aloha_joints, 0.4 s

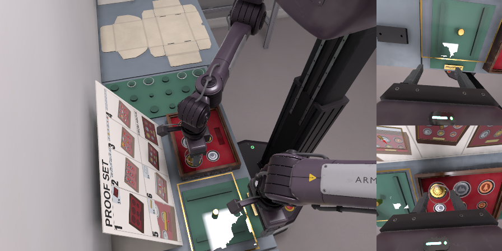R joints 6 -6 -41 75 6 -83 44, 391 54 59, 0 0 -100, -14 -99 0, 55. L joints 74 66 -123 110 -45 -21 118, 314 309 98, 0 -1 -100, -15 -99 1, 81. Torso joints 942. Base. Camera 562 462 822, -21 -55 -81, -93 37 -1
[1.285, 1.156, -2.152, 1.919, -0.782, -0.368, 2.065, 0.74, 0.111, -0.109, -0.724, 1.304, 0.101, -1.457, 0.772, 0.50, 0.942, 0.000, 0.000, 0.000]

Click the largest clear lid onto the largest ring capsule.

[1.285, 1.156, -2.152, 1.919, -0.782, -0.368, 2.066, 0.74, 0.121, -0.125, -0.723, 1.250, 0.101, -1.417, 0.774, 0.42, 0.942, 0.000, 0.000, 0.000]
